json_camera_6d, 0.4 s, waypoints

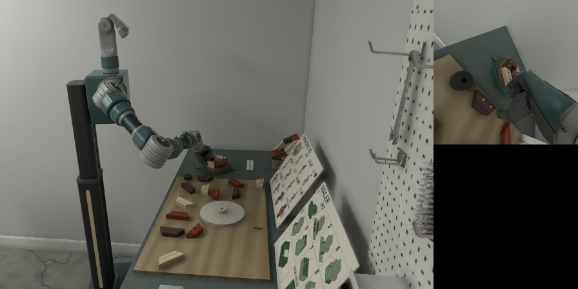R -53 107 1745, 38 86 33, 0 -36 93, 29, tips 15 17 124, 15 77 126, 7 44 75, -10 40 66, -22 39 60. Base. Camera 1648, 0 -94 -35
{"arm": {"position": [-0.053, 0.107, 1.745], "rotation": [-0.923, 0.359, 0.137, -0.001, -0.361, 0.933], "gripper": 0.029, "thumb": [0.015, 0.017, 0.124], "index": [0.015, 0.077, 0.126], "middle": [0.007, 0.044, 0.075], "ring": [-0.010, 0.040, 0.066], "little": [-0.022, 0.039, 0.060]}, "base": [0.000, 0.000, 0.000]}

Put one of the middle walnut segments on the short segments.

{"arm": {"position": [-0.064, 0.141, 1.734], "rotation": [-0.923, 0.336, 0.189, 0.062, -0.355, 0.933], "gripper": 0.030, "thumb": [0.014, 0.016, 0.124], "index": [0.015, 0.078, 0.125], "middle": [0.007, 0.044, 0.074], "ring": [-0.010, 0.041, 0.065], "little": [-0.021, 0.039, 0.060]}, "base": [0.000, 0.000, 0.000]}
